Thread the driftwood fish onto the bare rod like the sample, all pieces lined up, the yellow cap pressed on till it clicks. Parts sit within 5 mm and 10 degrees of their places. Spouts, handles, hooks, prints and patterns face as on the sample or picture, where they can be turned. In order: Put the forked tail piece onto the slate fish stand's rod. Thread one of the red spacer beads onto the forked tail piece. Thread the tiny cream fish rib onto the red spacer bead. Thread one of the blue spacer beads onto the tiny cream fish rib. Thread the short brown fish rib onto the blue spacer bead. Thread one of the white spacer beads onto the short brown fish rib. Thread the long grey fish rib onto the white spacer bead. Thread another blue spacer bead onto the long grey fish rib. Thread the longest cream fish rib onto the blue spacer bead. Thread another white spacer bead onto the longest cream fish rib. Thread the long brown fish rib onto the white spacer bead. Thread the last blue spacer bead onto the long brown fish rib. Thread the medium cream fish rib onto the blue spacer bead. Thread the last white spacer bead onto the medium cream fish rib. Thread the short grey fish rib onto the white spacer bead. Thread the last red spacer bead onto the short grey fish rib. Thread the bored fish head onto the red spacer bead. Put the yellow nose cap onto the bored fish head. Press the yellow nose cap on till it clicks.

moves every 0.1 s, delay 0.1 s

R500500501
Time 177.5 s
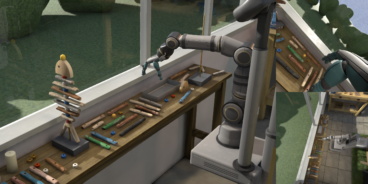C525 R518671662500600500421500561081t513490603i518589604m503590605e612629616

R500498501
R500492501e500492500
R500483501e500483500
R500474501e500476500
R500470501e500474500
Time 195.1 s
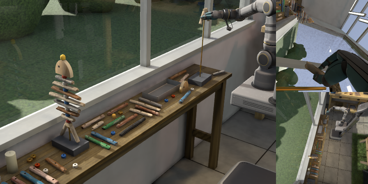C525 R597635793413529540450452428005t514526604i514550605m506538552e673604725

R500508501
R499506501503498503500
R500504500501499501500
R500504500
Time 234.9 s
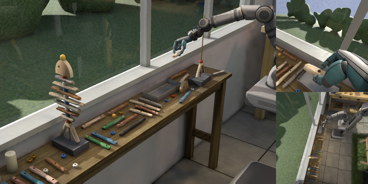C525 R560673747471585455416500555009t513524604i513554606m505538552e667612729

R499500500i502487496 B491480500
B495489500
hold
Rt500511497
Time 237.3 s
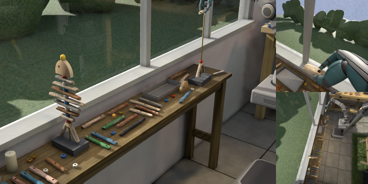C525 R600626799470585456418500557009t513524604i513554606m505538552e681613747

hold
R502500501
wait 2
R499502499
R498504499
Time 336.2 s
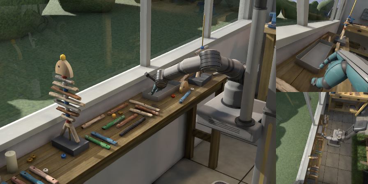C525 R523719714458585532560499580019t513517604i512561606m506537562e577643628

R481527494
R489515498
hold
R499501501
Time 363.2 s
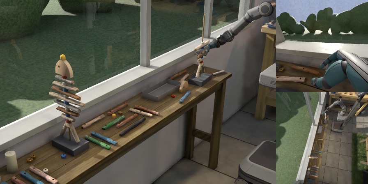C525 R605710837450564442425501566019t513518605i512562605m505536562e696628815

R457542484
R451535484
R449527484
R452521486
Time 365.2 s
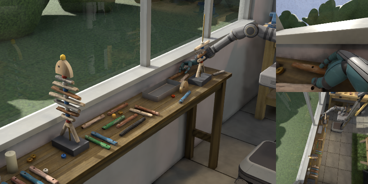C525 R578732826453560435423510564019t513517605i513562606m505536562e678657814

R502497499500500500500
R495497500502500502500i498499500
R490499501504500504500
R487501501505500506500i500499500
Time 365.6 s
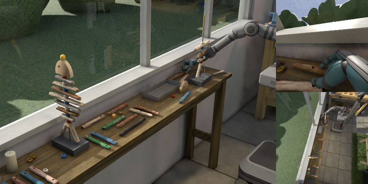C525 R578732825453560435423508564019t513517605i512562606m505536562e678658814

R488503501505500506500
R492502501
hold
hold
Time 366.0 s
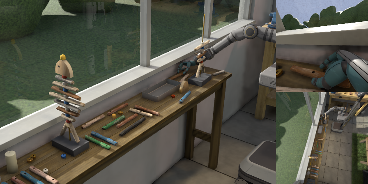C525 R574733826449560438423501564019t513518605i512562606m505536562e677661814

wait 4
R501499500
hold
hold
hold
R499501499502501498500
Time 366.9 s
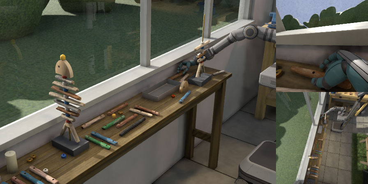C525 R574733825449560438423501564019t513518605i512562606m505536562e677661814

R497502498504502497500
R495505496504502497500
R494507494
R495508494
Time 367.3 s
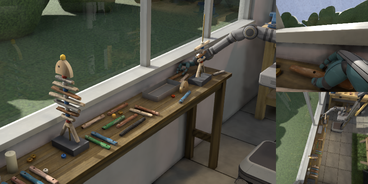C525 R572734825450564442424500565019t513518605i512562606m505536562e676661812

R495506494
R497504496
hold
hold
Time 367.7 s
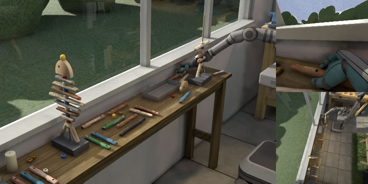C525 R571736823450564442424500565019t513518605i512561606m505536562e675664811

hold
Rt500506500i501492500
hold
Rt500505500i501492500
Rt500505500
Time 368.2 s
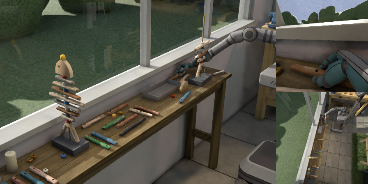C525 R571736823450564442424500565011t513522605i513555606m505536562e675664811

Rt500502499i500495498
Rt501506498i501491497m500500499
Rt501511497i502487496m500500497
Rt501513497i502487496
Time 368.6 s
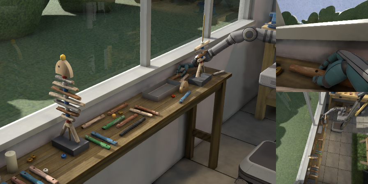C525 R570736822450564442424500565009t513523604i513553605m505536560e675664811

R505498505m500500497
R512495513t501513496m500500497
R520490522t500511497i501489497
R526487527t501507498i501493498m500500497
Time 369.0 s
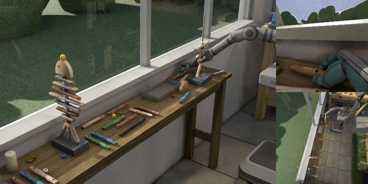C525 R574735826450564442424500565009t513523604i513553606m505536557e677661813

R533484525t501505499i501494499
R540483515m500501499e518462511
R547481502500499500500
R553479491t500507498i501492497
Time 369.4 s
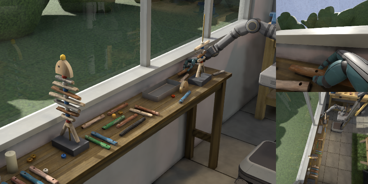C525 R585730832450564442425500566010t513522604i513553606m506537555e681653817

R554474486t500509498i501491497m500500499
R550466486500498500500t500510497i501490497
R539456490t501512497i502490497
R525446498500497500500t501513497i502488497m500501499
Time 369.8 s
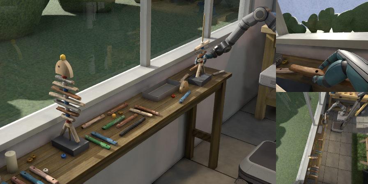C525 R605718828450564442424499565010t512523604i513553606m506537554e693630815

R511439504i502487496
R499437510499497499500
R491437513t501510497i501489496m500500499
R486438515500498500500t501509498i501490497
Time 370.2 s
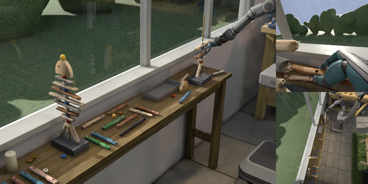C525 R607699829452564440422500563010t512523604i513553606m506538553e700621811

R485437513500498500500t501508498i501492498
R485437509t501506499i501495499m500500501
R486437504500499500500
R486437498500499500500i501494498m500499502
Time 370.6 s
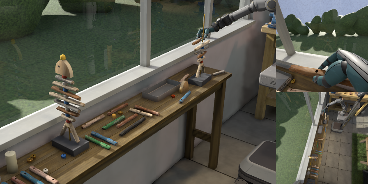C525 R601677834453564439421500561011t513523604i513553606m506538553e703617806

R488437491499498500500
R490438484t501507498i501493498
R493441476500498500500i501494499
R495444469
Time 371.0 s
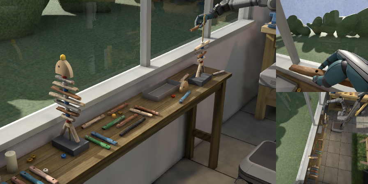C525 R597655830455564438420501560010t513523604i513553606m506537554e704614801

R499447463500498501500t501506499
R503451459i501493498
R507457456i501492498m500500501
R511464456499499500500
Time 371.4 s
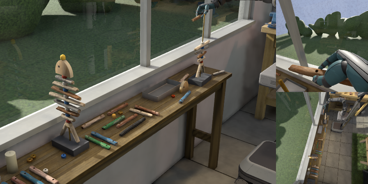C525 R597636816456564438419500558010t513523604i513553606m506537555e708610795

R513473461i500494498
R512482469500499500500
R509489480500499500500i501494498
R504495490
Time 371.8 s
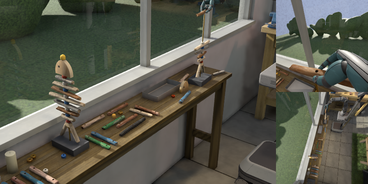C525 R601627803456564437418500557010t513522605i513553606m506537555e715607788

hold
hold
hold
R501499501
hold
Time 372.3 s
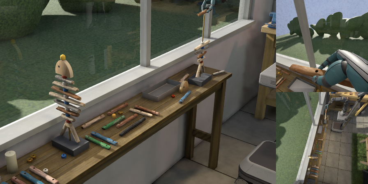C525 R601626801456564437418500557010t513522605i513553605m506537555e717606787

R500500502
R499503504
R499505504
R500505503
R501505502
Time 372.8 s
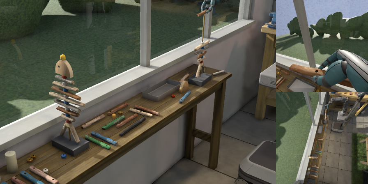C525 R601627802456564437418500557010t513522605i513553605m506537555e716606788

R501504501
R500505501
R500505501
R500504501
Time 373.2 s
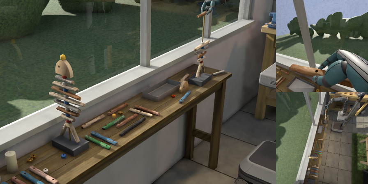C525 R601630802456564437418500557010t513522605i513553605m506537555e716606788

hold
hold
hold
R501510501
R501522501
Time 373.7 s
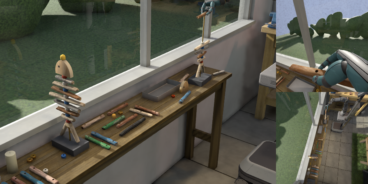C525 R601630802456564437418500557010t513522605i513553605m506537555e716606788

R500539501
R500551501
R500559501
R501561501
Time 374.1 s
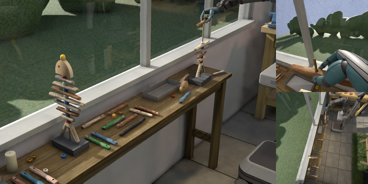C525 R601647802456564437418500557010t513522605i513553605m506537555e716606788

R501557501t500507498
R501550501
R500540501t500508498i501493498
R500529501t500506499i500494499
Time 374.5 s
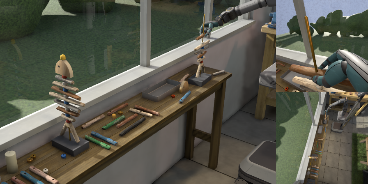C525 R601666802456564437418500557010t513523604i513553605m506537555e712608791

R500516500
R501507501t501506499
Ri501493498
hold
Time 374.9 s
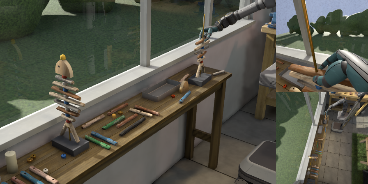C525 R601670802456564437418500557010t513523604i513554606m506537555e710609792

hold
R500500500t500505499i501495499
Rt500502500i500498500
Rt500499500i500501500
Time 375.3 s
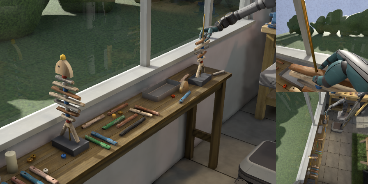C525 R601670802456564437418500557010t513523605i513553606m506537555e710609792

Rt500499500i500501500
Rt500498500i500502500
R501499502t500498500i500502500
R504492507t500495500i500506500m500500501
R509483513t500492500i500510500m500499503
R518472518501501499500t500495500i500508500m500500505
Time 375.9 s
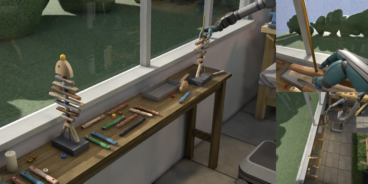C525 R602670802456564437418500557015t513519605i513557606m506537556e711609792

R526465519502502499500i500504499m500500505
R534465508503503498500
R539469494505504496500
R541477476506505495500m500500501
